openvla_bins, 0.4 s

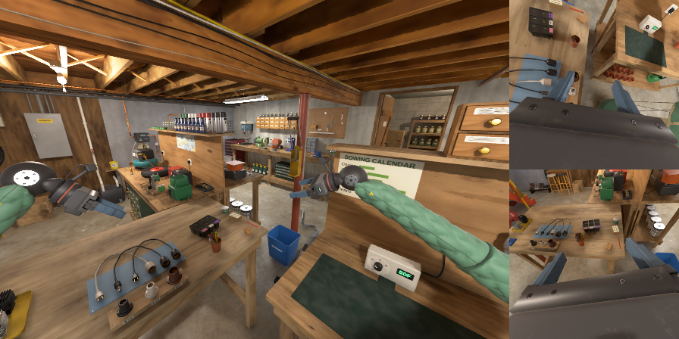R 180 81 712, -76 25 60, 51 -34 79, 110. L -435 135 546, 63 53 56, 65 3 -76, 70. Camera 681, 0 -96 -28

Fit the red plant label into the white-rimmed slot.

129 128 128 128 128 128 255 162 151 191 101 122 120 123
